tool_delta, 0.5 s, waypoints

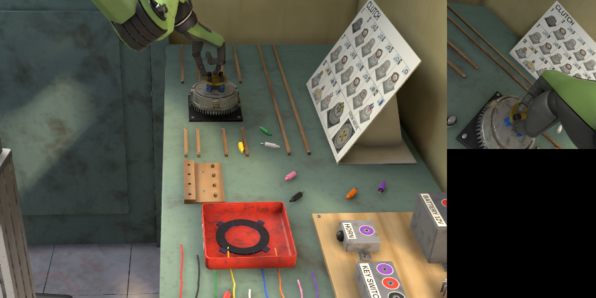R -15 707 1529, 4 100 -9, 99 -2 17, 6, tips 15 31 125, 16 62 125, 6 44 74, -10 40 66. Base. Camera 814, 2 53 85, 100 -3 0

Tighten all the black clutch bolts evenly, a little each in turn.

R500500500500501502494t500507499i500495500m500500500r500500500 B500500500
